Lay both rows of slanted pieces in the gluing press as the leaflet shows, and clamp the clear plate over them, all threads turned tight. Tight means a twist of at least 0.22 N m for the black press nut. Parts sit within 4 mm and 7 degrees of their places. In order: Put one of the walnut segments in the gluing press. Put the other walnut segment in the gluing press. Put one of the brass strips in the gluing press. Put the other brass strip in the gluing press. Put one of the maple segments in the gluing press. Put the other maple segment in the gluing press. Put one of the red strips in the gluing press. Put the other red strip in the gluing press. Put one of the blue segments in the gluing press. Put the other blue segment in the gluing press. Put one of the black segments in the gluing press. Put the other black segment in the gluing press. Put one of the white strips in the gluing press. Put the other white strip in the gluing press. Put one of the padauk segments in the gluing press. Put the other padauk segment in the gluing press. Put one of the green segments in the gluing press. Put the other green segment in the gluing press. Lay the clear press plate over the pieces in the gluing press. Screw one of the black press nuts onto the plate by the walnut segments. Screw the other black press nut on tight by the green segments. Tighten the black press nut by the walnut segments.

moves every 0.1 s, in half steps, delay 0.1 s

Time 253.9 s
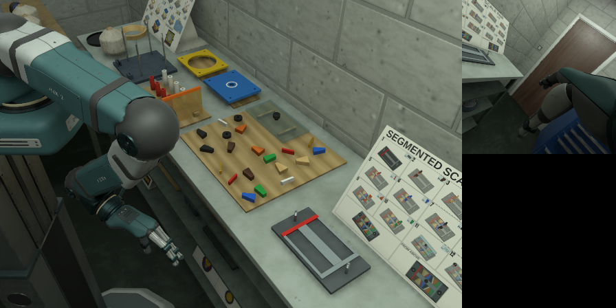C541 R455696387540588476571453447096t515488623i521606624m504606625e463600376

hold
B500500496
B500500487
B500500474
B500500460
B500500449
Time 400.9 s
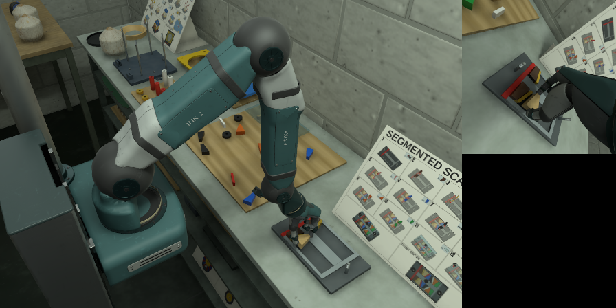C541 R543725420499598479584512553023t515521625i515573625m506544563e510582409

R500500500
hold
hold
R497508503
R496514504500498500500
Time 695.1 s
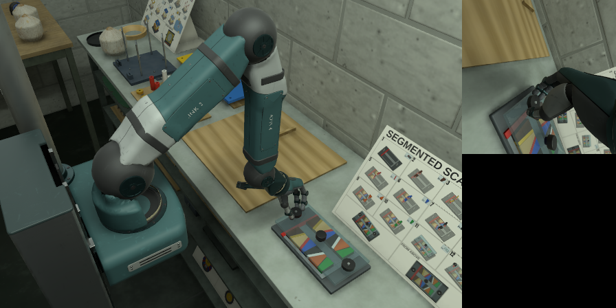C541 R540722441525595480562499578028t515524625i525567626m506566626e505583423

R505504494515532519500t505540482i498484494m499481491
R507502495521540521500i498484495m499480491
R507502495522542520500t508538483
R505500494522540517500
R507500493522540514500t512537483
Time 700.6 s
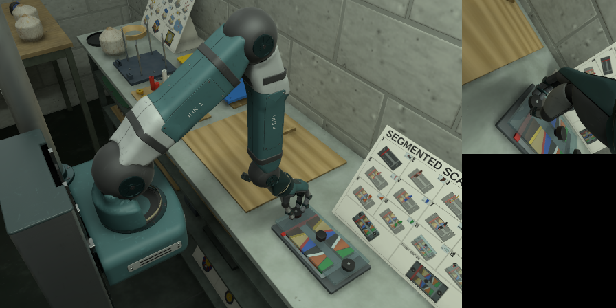C541 R540722441508599489579500561023t508527624i524564625m507566625e505582421

R505502491525544514500
R507504490526544513500t517540482i497488496
R505504488529544510500
R504504487530544508500t516539482i497489496m495475489
R505504486532544507500
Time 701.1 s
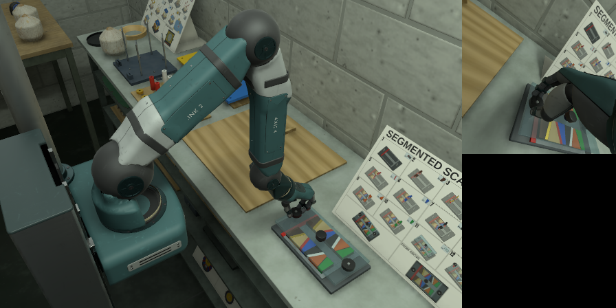C541 R540722441497599511596499528022t509528624i524563625m510568625e507583419

R503504484533544505500
R503504484523532504500t519538482i497490496
hold
hold
R501500499500500500500t517539481i497488496m496474488
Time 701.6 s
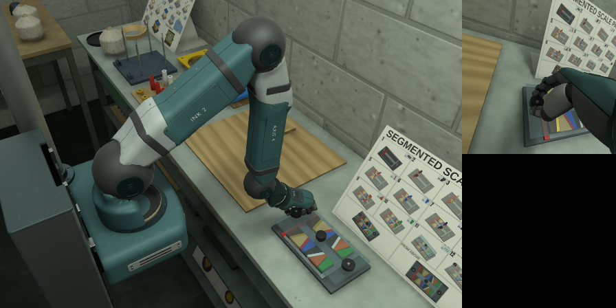C541 R540722441500595532600499502023t511528624i524564625m509568626e509586419

hold
hold
Rt511539481i499489496m505478491
hold
hold
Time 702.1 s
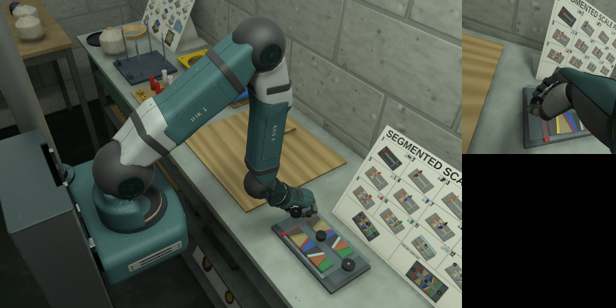C541 R540722442501595531600498504021t518528624i523563625m500566624e509586419

R500500497t505538482m501477490
R500500500
R500500500500500500500
Rt503538482m496476489
hold
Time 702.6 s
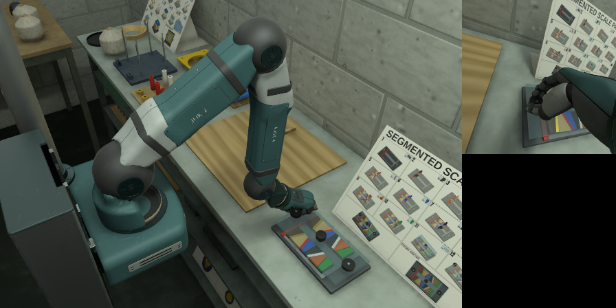C541 R540722441501595531600498504022t521528624i524563625m510566625e509586419

hold
hold
hold
R501502493503506503500t502530489i499492498m499482493
R501504490503510505500t501511497i500497499m500494498
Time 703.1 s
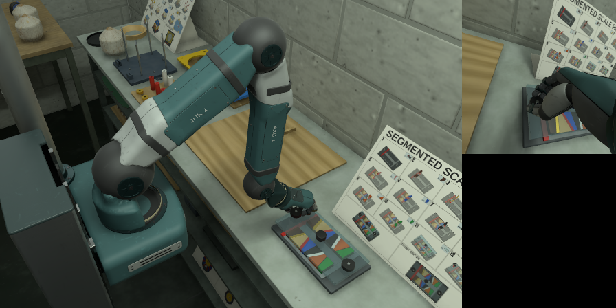C541 R540722441501595531600498504022t519528624i524563625m506567625e509586419

R501504490t500499500i500501500m500501500
R501504493496498502500t500498499i499503500m500503500
R501504499474470499500t500496499i499505500m500505500
R500502506452440494500t497493500i499509500m500510501
R499500510445424486500t495493500i500510500m500511501
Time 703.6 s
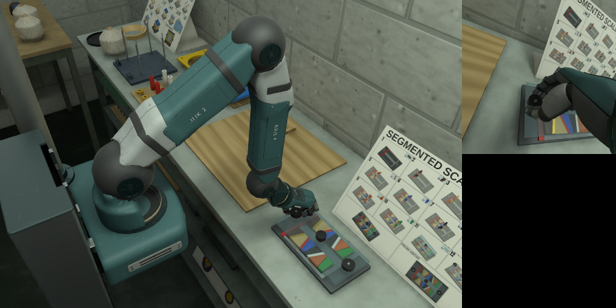C541 R541723440498598520599499516030t520524624i524568625m506568624e509585418

R496500510449420479500t496496500i500506500m500510501
R493500510452420470500t498500500i500501500m500501500
R492502506458426466500t498501500i500498500m500496500
R493502505475454477500
R496504502491484492500i501498500
